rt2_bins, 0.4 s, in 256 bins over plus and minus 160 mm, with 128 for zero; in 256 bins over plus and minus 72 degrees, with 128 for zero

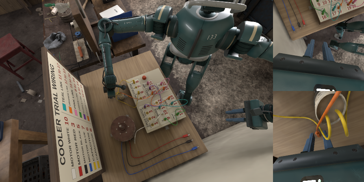R 487 -411 784, 14 -20 -97, 81 59 0, 25. L 420 263 980, 9 -51 -85, -98 -19 0, 25. Base. Camera 698 -46 1598, -35 -23 -91, -40 91 -8

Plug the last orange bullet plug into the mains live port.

0 128 128 128 128 128 128 254 128 128 128 128 128 128 196 128 128 128
